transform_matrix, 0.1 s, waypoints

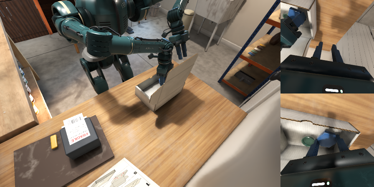R 471 67 55, 16 7 -99, -39 92 0, 54. L 467 203 157, 55 -2 -83, 4 100 -1, 30. Base. Camera 761 -424 610, -43 45 -78, 67 74 5
right matrix: -0.907 -0.391 0.156 0.471 -0.385 0.921 0.067 0.067 -0.170 0.000 -0.986 0.055; gripper: 0.054
left matrix: -0.832 0.036 0.554 0.467 0.027 0.999 -0.024 0.203 -0.555 -0.005 -0.832 0.157; gripper: 0.030
base: 0.000 0.000 0.000

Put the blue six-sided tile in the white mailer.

right matrix: -0.905 -0.393 0.161 0.470 -0.389 0.919 0.060 0.067 -0.171 -0.008 -0.985 0.024; gripper: 0.043
left matrix: -0.833 0.035 0.552 0.467 0.025 0.999 -0.026 0.202 -0.553 -0.007 -0.833 0.157
